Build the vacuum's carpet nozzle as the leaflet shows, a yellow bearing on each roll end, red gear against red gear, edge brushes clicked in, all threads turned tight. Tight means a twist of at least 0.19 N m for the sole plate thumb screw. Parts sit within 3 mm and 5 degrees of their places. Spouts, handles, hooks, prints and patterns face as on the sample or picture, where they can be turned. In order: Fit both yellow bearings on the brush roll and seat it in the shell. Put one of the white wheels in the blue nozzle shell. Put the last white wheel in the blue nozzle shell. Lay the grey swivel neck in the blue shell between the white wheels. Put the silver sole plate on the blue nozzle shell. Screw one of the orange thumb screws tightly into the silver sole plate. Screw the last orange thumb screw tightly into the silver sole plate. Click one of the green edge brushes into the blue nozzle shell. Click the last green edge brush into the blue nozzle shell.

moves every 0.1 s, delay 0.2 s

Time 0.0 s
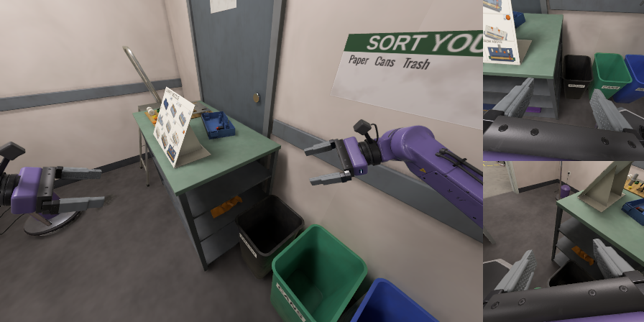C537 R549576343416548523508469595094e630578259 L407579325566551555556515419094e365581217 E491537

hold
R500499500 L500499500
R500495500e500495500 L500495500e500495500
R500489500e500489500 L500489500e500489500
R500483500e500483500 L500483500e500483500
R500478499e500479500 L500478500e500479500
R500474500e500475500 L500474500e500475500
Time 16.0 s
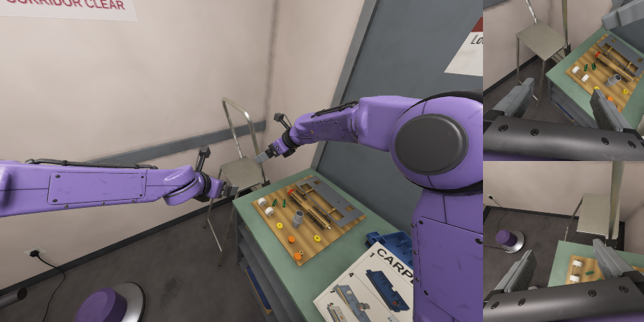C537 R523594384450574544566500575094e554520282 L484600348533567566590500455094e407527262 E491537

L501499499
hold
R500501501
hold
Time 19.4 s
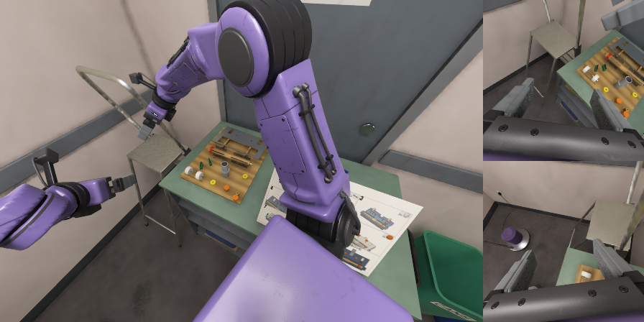C549 R417589365433574502502500600094e506516306 L410596312483567572597500523094e406523197 E451549

hold
R502505504501500502460 L504500503499502500500
R504510506503501504460 L506500504499505499500
R507520510506502506460 L510499507498509498500
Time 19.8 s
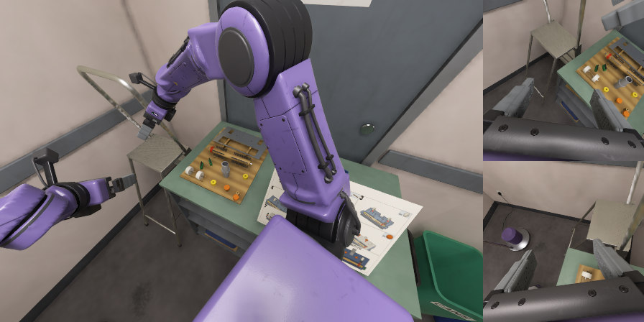C549 R417589365433574502502500600094e506516307 L410596312483567572597500523094e406523198 E451549

R510528515508502509500 L515499510498513498500
R514537521510503511500 L521499513497518497500
R518543526511504511500 L524500516498521497500
R523545528510506507500 L525503518498522496500
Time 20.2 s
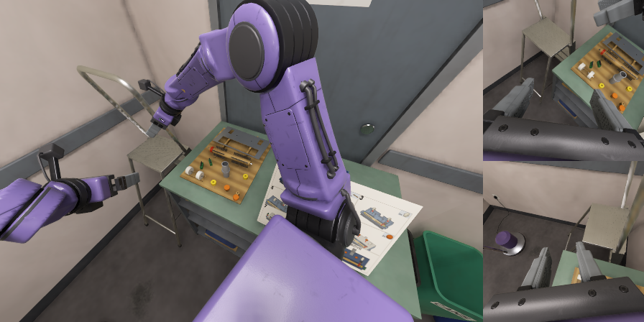C549 R419595368428569507504494600042e510516312 L413596315491569572599499514094e405525199 E451549

R526544528508508502500 L526508518500523496500
R530540528506511495500 L526514517502523496500
R533538528503513490500 L525519515503523496500
R534535528502514487500 L525523515505522496500
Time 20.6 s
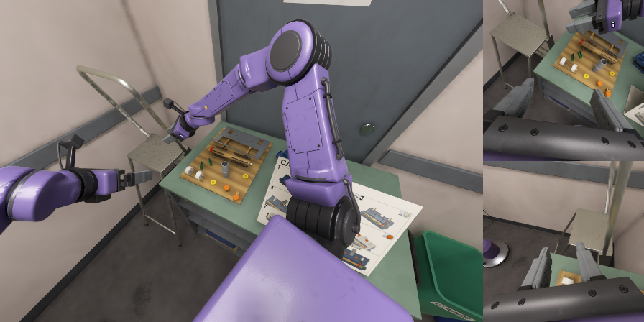C549 R426610377423560520512483598042e527528333 L422596320512571569599495488094e397535203 E451549

R535535527501515485500e493505503 L525526515506522495500
R535534527500516485500e486501499 L525529516508522495500
R536533525499515485500 L525531516508521495500
R535531522497512486500 L524535516509520495500
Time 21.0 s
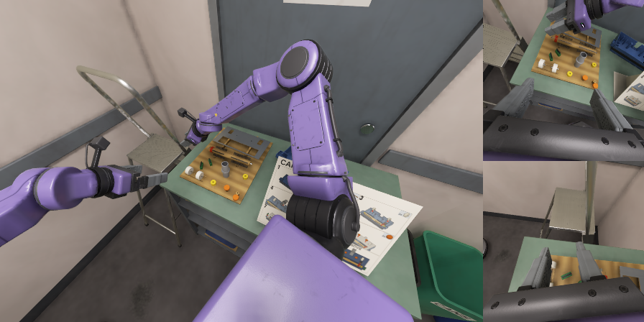C549 R438624388436569534526477594042e532534339 L431604326535566566591491461094e390552210 E451549

R533527518494510487500 L523537514510518495500
R533526514490507487500 L523542514511517495500
R535526513487506487500 L524547514513517494500
R537527512485504486500 L523549515513516494500
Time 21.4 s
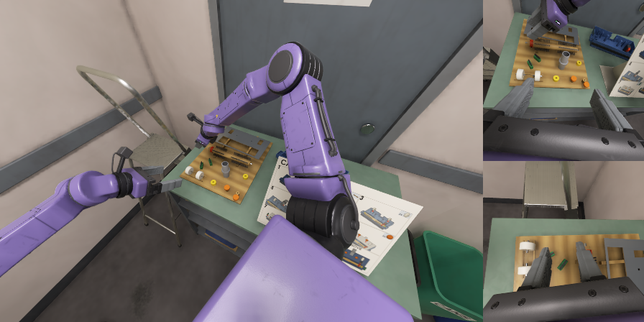C549 R451635396455580540536475590042e528535339 L440616332555557561578491438094e390573218 E451549

R538526511484504485500 L521546513512514494500
R537525509484504485500 L515535510510510496500
R536524509484504485500 L510525506508507497500
R535524508484504486500 L506514503
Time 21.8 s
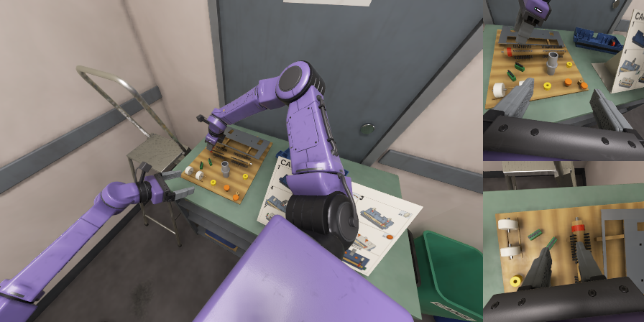C549 R463645400472592528539485591042e535546345 L448633337571544556563496423094e396596224 E451549

R534524508485504486500
R529523507488503488500
R522521506491502491500
R514516504494502494500
